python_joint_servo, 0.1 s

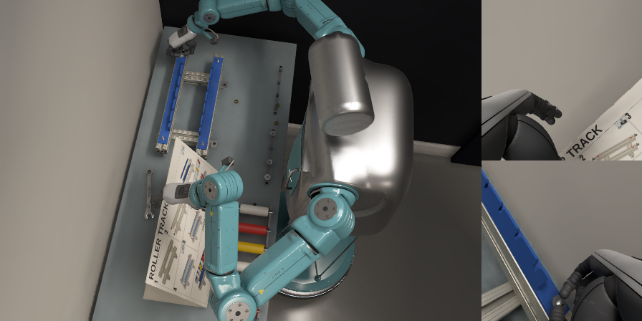R joints 58 61 -67 76 83 -39 -12, 559 -408 859, 0 1 -100, 94 35 0, 5, tips 18 32 106, 18 60 108, 6 44 65. L joints 71 49 -32 134 64 -115 59, 419 236 1142, 0 0 -100, -100 0 0, 96, tips 15 12 123, 21 -106 124, 4 -106 125. Torso joints 329. Base. Camera 262 657 2365, 2 -42 -91, -99 -14 4
right.servo_j([1.011, 1.063, -1.161, 1.319, 1.447, -0.674, -0.206])
right.gripper.move(0.005)
right.move_thumb(0.018, 0.032, 0.106)
right.move_index(0.018, 0.060, 0.108)
right.move_middle(0.006, 0.044, 0.065)
left.servo_j([1.232, 0.861, -0.561, 2.347, 1.122, -2.012, 1.038])
left.gripper.move(0.096)
left.move_thumb(0.015, 0.012, 0.123)
left.move_index(0.021, -0.106, 0.124)
left.move_middle(0.004, -0.106, 0.125)
torso.move(0.329)
base.move(0.000, 0.000, 0.000)

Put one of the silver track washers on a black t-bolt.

right.gripper.move(0.003)
right.move_thumb(0.018, 0.033, 0.105)
right.move_index(0.018, 0.058, 0.107)
